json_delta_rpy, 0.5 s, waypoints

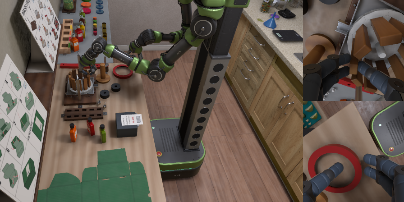R 345 -182 79, 8 -4 -100, -90 43 -9, 32, tips 0 -25 145, 12 24 146, -12 24 147. L 643 -15 128, 4 -27 -96, 96 29 -4, 8, tips 0 13 145, 12 -12 146, -12 -11 147. Base. Camera 555 1306 1170, -17 -70 -69, -98 16 9

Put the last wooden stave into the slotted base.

{"right": {"position": {"x": 9.4, "y": 15.4, "z": -31.2}, "rotation": {"roll": -3.7, "pitch": -7.9, "yaw": 25.5}, "thumb": {"thumb_x": 0.0, "thumb_y": -0.1, "thumb_z": 0.0}, "index": {"index_x": 0.0, "index_y": 0.1, "index_z": -0.1}, "middle": {"middle_x": 0.0, "middle_y": 0.2, "middle_z": -0.1}}, "left": {"position": {"x": 0.7, "y": -2.1, "z": 13.6}, "rotation": {"roll": 0.1, "pitch": 0.1, "yaw": -0.5}, "grip": 0.14, "thumb": {"thumb_x": 0.0, "thumb_y": 3.9, "thumb_z": 0.1}, "index": {"index_x": 0.0, "index_y": -5.6, "index_z": 0.3}, "middle": {"middle_x": 0.0, "middle_y": -5.6, "middle_z": 0.3}}}
